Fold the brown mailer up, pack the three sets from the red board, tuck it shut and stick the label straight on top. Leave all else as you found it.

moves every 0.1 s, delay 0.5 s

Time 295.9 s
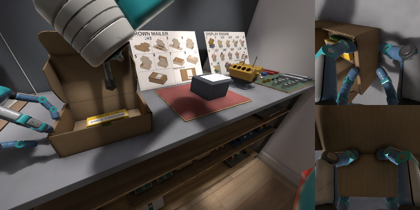C531 R462507338463511592432429481043t500472623i528500623m500529623r471500623e527465334 L436545300556580523474543413051t500532623i532500623m500468623r468500623e390511218 E465531

hold
Rm500499500
R500500501501500500500
R499504499502498501500 L501508499
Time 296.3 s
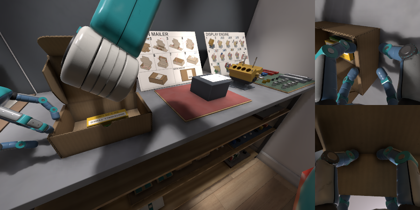C531 R463507337462496593436429471043t500472623i529500623m500528623r471500623e512453323 L436544300556580523474543413050t500532623i532500623m500468623r468500623e390511218 E465531

R498509498502497501500i493500498 L501509499
R498514498502498501500e488509492
R499518498i501500500e484509488
R499518498501499500500i504500501e484509487
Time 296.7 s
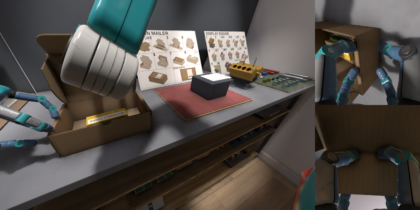C531 R463507337462495592436430470043t500472623i529500624m500528623r472500623e512452323 L436544300556580523474543414050t500532623i532500623m500468623r468500623e389511218 E465531

R500518499501500500500i505500501e486512489
R499518499501500500500e488512491 Lm500498501
R499516499r504500499e491511493
R500512499m500497500e495507496
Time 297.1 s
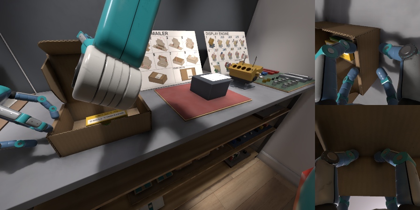C531 R462511336460491591438429466043t500472623i524500622m500528623r471500623e508455320 L436544300556580523474543414051t500532623i532500623m500468623r468500623e389511218 E465531

R500507499e497504497
Rm500496500e499502499
Rr506500498
Rm500495499
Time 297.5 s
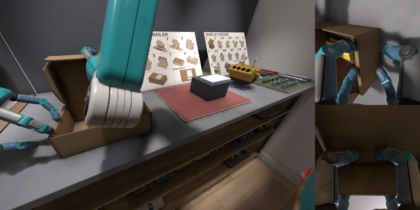C531 R462518336459489591439429464044t500472623i528500623m500530623r469500624e504459317 L436546300556580523474543413051t500532623i532500623m500468623r468500623e390512217 E465531

R499505500
R499507500m500495498r506500498
R500509499m500494498 Lm500498501
hold
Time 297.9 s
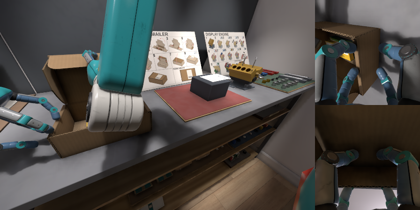C531 R462518336459489591439429464045t500472623i528500623m500530624r470500624e502460316 L436545300556580523474543414051t500532623i532500623m500468623r468500623e390512217 E465531

Rr507500498
R500504500499500499500m500493498r507500498 Li492500500
hold
R500495500496501497500t500497500i503500500m500495498r504500498 Lm500499501
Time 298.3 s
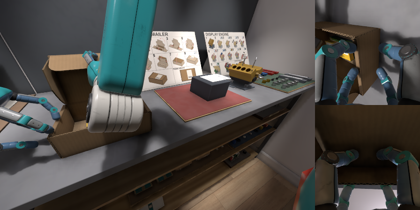C531 R462519336459488591439429464045t500472623i528500623m500531624r470500624e502461316 L436545300556580523474543414051t500532623i532500623m500468623r468500623e390512218 E465531

R502477498489503495500 Lm500501500
R504467494484503493500t500493500i507500500m500501498r498500499e519452506 Li492500500
R505471488482502493500t500493500i507500500m500506499r494500500e520455504 Lm500501499
R504478483482501493500m500509501r491500501 Lm500501499
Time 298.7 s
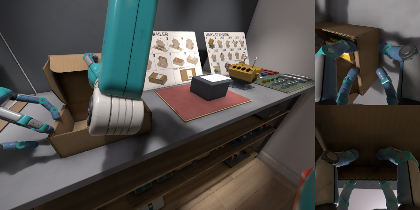C531 R462520336459488591439429464045t500472623i528500623m500530624r470500623e502461316 L436545300556580523474543413052t500532623i532500623m500467624r468500623e390512218 E465531

R504482482483500493500m500507501r493500501
R504485482483500493500
R503486484483500493500 Lm500502499
R502486487482500493500 Li491500500
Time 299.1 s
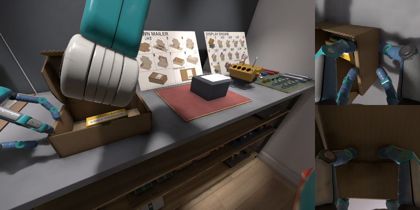C531 R464510333462510592432430480051t500465623i534500623m500530622r470500622e509445318 L436545300556580522474543413052t500532623i533500623m500467624r468500623e390511218 E465532

R500486492482500493500e525480504
R498487496483500493500 Lm500502500
R496488500483500494500 Lm500502500
R495489503482500494500
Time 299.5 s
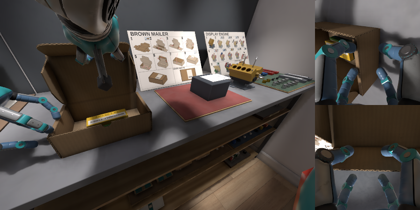C531 R466504325465536586425434497060t500463623i537500623m500536623r464500623e518434320 L436545300556580522474543413052t500532623i533500623m500467623r468500623e390511218 E465531

R495489504482500493500 Li491500499
R494489504483500493500
R494489505483500493500 Lm500502500
R494490505483500493500
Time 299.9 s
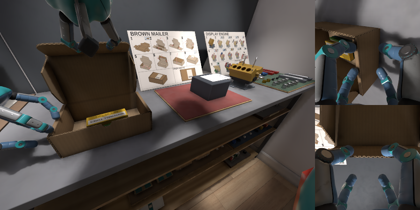C531 R465499322470560574418444513060t500463623i537500623m500536623r464500623e528427322 L436545300556580522474543413051t500532623i533500623m500468623r468500623e390511218 E465531

R494490505483500494500e505502503
R495491504486500495500
R498495502492499497500
hold
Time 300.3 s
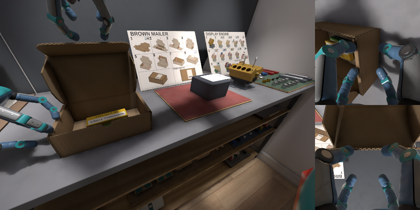C531 R463495324478580556413458526060t500463623i537500623m500536623r464500623e536426325 L436545300556580523474543413051t500532623i533500623m500468623r468500623e390511218 E465531

R500499500
Li490500499
R495504508500500500500t500494499i506500500m500506500r494500500
R486514525497499499500 L501509498
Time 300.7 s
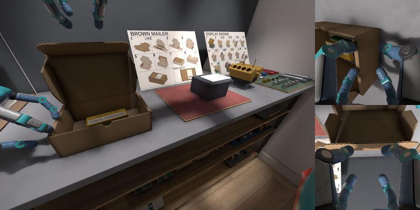C531 R461492325484591539410470533060t500463623i537500623m500536623r464500623e537427326 L436545300556580523474543413051t500532623i533500623m500468623r468500623e390511218 E465531

R484522527495498498500t500496500 L500510498
R494523509496498498500 L500511499m500502500
R504519488496499498500
R508515480495500498500 L500511498
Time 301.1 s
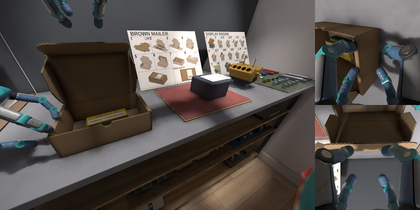C531 R461492325484591538410470532060t500463623i537500623m500537623r463500623e537427326 L436545300556580523474543413051t500532623i532500623m500468623r468500623e390511218 E465531

R508513479494500498500t500499500e500502501
R508512479494500498500e500500500
R509513480494500498500
R509516481496500498500
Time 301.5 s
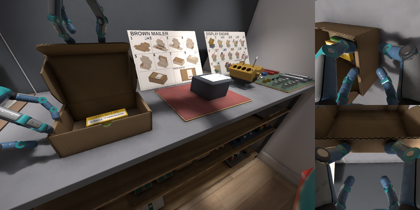C531 R457502330486594532409476532070t500458623i543500623m500542623r458500623e534435329 L436545300556579523474543414051t500532623i532500623m500468623r468500623e390512218 E465531

R508517482
R507518482
R507518482504500501500m500501501
R507518483511500504500r500500501
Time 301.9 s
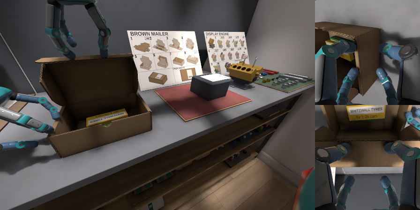C531 R461508320489597524408481534071t500457623i542500623m500542623r458500623e534436330 L436545300556579523474543414051t500532623i532500623m500468623r468500623e390512217 E465531

R506518485515500506500
R506518486516500507500
R504518488514500506500
R502519492510500505500e478507490
